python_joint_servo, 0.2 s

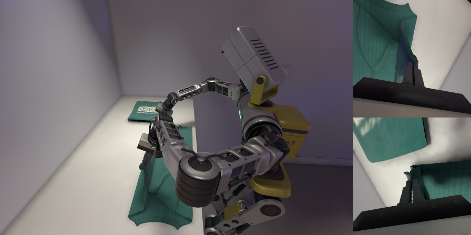R joints 82 53 -96 88 -112 49 -56, 592 -281 68, 52 9 -85, -84 -14 -53, 4. L joints 106 49 -105 114 77 -78 -14, 477 202 168, 37 7 -93, 91 15 38, 2. Torso joints 386. Base. Camera 245 683 685, 18 -85 -50, -97 -22 2
right.servo_j([1.431, 0.920, -1.677, 1.528, -1.952, 0.863, -0.974])
right.gripper.move(0.004)
left.servo_j([1.854, 0.856, -1.836, 1.990, 1.343, -1.353, -0.241])
left.gripper.move(0.002)
torso.move(0.386)
base.move(0.000, 0.000, 0.000)

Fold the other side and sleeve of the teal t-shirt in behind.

right.servo_j([1.437, 0.886, -1.674, 1.479, -1.922, 0.882, -1.005])
right.gripper.move(0.003)
left.servo_j([1.844, 0.832, -1.826, 1.911, 1.352, -1.343, -0.294])
left.gripper.move(0.001)
